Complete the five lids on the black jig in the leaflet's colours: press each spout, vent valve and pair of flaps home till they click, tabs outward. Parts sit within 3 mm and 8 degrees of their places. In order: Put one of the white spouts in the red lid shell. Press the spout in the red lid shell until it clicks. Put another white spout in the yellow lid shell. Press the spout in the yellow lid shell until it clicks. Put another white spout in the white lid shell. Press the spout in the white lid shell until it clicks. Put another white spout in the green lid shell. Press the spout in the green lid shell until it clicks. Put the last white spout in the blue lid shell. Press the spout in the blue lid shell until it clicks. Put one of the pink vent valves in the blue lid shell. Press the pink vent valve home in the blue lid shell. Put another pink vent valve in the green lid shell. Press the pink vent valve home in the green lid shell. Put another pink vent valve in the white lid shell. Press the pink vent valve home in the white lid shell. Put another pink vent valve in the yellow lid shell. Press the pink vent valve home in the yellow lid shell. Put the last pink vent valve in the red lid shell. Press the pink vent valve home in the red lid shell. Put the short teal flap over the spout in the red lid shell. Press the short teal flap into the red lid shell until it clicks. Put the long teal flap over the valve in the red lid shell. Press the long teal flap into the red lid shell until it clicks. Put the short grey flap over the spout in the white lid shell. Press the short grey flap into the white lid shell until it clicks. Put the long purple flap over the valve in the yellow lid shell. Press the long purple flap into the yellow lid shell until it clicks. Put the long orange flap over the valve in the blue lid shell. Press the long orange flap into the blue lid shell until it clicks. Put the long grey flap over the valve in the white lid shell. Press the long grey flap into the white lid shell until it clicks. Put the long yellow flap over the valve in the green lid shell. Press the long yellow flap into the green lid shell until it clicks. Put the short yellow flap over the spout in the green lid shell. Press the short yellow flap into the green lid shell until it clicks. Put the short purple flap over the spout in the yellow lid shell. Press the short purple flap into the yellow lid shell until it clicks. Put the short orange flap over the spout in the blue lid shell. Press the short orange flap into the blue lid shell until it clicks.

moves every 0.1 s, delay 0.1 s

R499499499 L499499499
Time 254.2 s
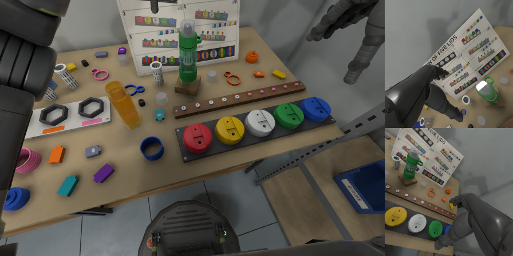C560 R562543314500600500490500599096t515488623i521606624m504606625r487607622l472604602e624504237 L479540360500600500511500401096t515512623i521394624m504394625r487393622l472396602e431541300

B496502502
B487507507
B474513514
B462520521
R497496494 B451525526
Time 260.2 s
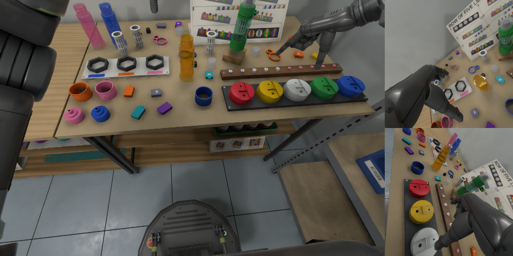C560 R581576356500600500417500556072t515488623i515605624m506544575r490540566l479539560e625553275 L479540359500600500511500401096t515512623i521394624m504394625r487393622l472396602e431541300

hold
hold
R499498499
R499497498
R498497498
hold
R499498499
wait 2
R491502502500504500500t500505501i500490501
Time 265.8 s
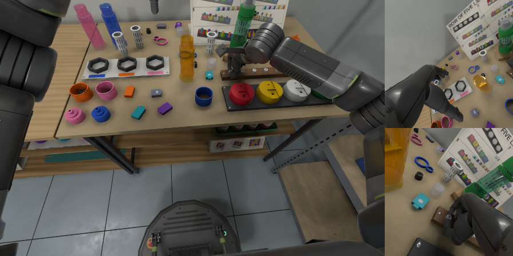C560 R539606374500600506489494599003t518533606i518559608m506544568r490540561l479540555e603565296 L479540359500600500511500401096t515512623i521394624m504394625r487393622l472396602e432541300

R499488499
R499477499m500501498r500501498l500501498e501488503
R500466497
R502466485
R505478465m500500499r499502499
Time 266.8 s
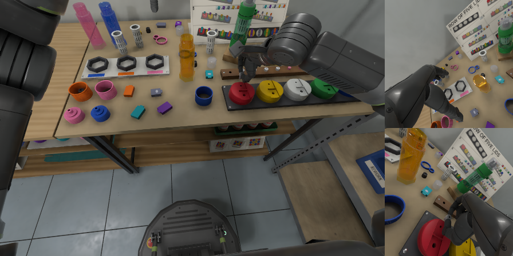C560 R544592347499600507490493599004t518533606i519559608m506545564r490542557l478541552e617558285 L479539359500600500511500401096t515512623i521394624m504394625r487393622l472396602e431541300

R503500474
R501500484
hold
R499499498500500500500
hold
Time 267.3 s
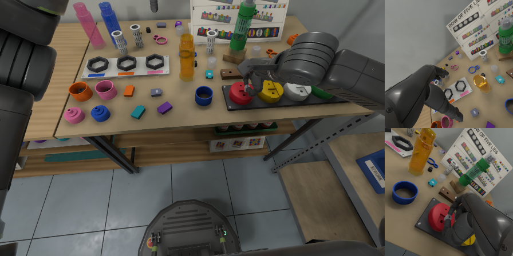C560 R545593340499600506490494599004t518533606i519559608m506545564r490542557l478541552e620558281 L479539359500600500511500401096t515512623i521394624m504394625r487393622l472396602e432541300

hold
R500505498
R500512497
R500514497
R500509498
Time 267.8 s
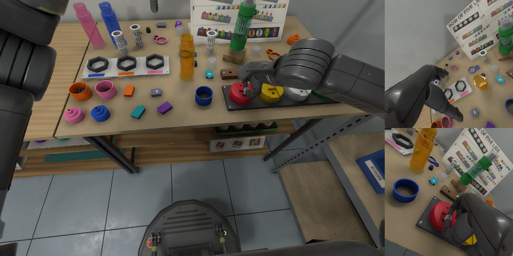C560 R545597340499600506490494599004t518533606i519559608m506545564r490542557l478541552e620559281 L479539359500600500511500401096t515512623i521394624m504394625r487393622l472396602e431541300

R499504499
R499501499
hold
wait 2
R499500499
R499502499i500497498
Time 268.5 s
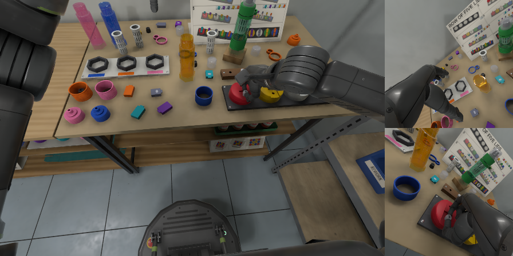C560 R545598340499600506490494599004t518533606i519559608m506545564r490542557l478541552e621560280 L479539359500600500511500401096t515512623i521394624m504394625r487393622l472396602e432541300

Rt500501500i500499500
Rt500499500i500501500
R500499499t500498500i500501500
Rt500498500i500502500
Rt500497500i500503500
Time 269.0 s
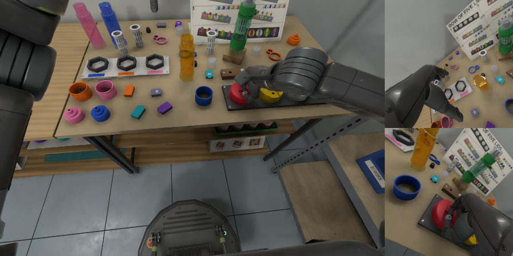C560 R545599340499600506490494599006t518532607i518560608m506545564r490542557l478541552e621560280 L479539359500600500511500401096t515512623i521394624m504394625r487393622l472396602e432541300

Rt500496500i500506500m500500502r500499501l500500501
Rt500497500i499506500m500499505r500500502
Rt500499500i499505500m500499507r500498506l501498505
Ri499503500m500500506
R499498499m500500504r500500504l500500503
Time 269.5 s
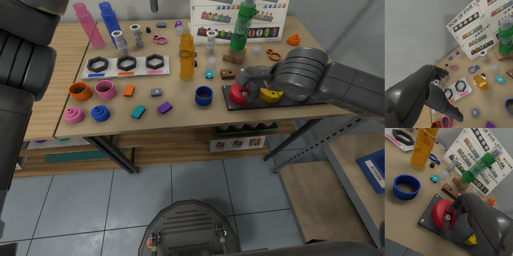C560 R545599340499600506490494599013t518528607i518567607m506544570r490541561l479539555e621560280 L479539359500600500511500401096t515512623i521394624m504394625r487393622l472396602e432541300

R499494499m500500503r500500502l500500503
R499490498i500500501r500500502l500500502
R499491494i500498501r500500502
R500495489t499500500i500498500
R501499488r500500501
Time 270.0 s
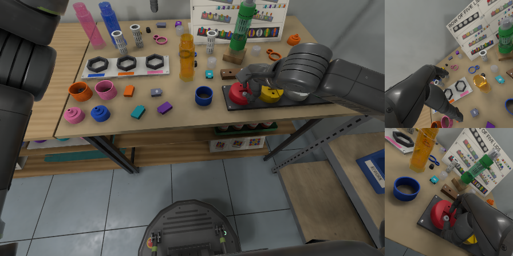C560 R545596337499600506489494599012t518528607i517566608m506544574r490541565l478539559e621559280 L479539359500600500511500401096t515512623i521394624m504394625r487393622l472396602e432541300

R501501491
R499505495
R499508498
R499509499
R500508499
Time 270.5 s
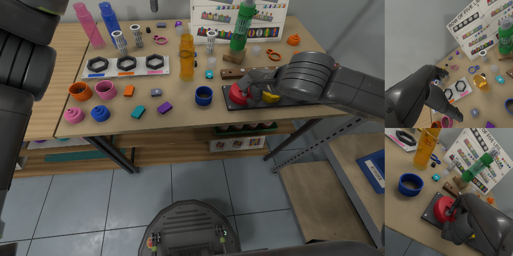C560 R546599336499600507490493599012t517528607i518566607m506544574r490540566l478539559e622560278 L479539359500600500511500401096t515512623i521394624m504394625r487393622l472396602e432541300

R499507498
hold
Ri499501504
hold
hold
R499499497i499502505
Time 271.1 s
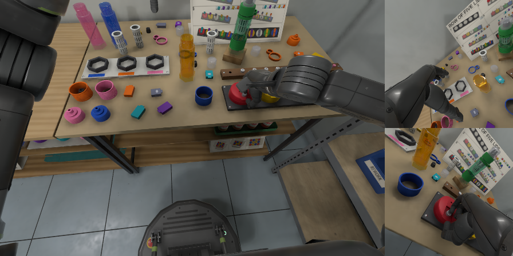C560 R546599336499600508490492599011t517528607i518565606m506544574r490540566l478539559e622561278 L479540360500600500511500401096t515512623i521394624m504394625r487393622l472396602e432541300

R500492499
R501488512i499502504e497493506
R503488529e493493510
R505491543i500499498
R506496550
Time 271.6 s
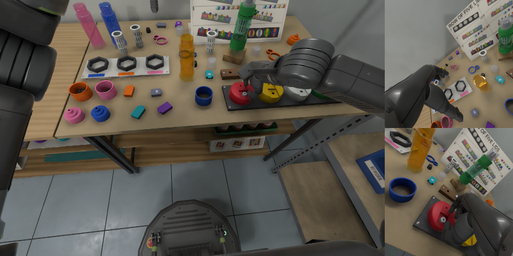C560 R547596346499600506490494599012t517528607i517567610m506544574r490540566l478539559e620559282 L479540360500600500511500401096t515512623i521394624m504394625r487393622l472396602e431541300

R506498553
R506498553i500500499
R505498548501501500500
R505500540
R502504525
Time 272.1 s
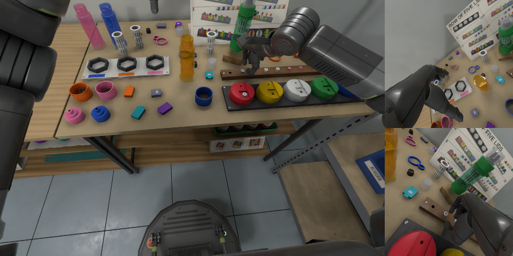C560 R550596371499600505490495599012t517528607i517566608m506544574r490540566l478539559e611560291 L479540359500600500511500401096t515512623i521394624m504394625r487393622l472396602e431541300

R501507513e495501505
R500506504
hold
hold
hold
hold
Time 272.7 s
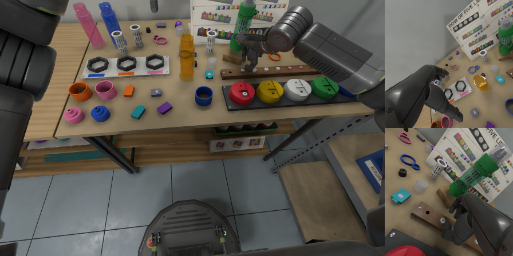C560 R551598374499600506490494599012t517528607i517566608m506544574r490540566l478539559e610560292 L479539359500600500511500401096t515512623i521394624m504394625r487393622l472396602e431541300

R499507499
R499516499
R499520499
R499516500500499500500
R499508499
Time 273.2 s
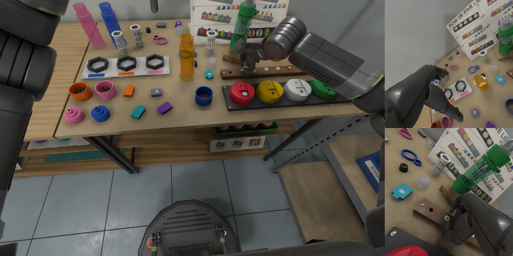C560 R550605375499600506490494599012t517528607i517566608m506544574r490540566l478539559e610563291 L479540359500600500511500401096t515512623i521394624m504394625r487393622l472396602e431541300

R500503499500500500500
hold
Rt501502501i501497500
R499500499t501504501i501495500
Ri500495500
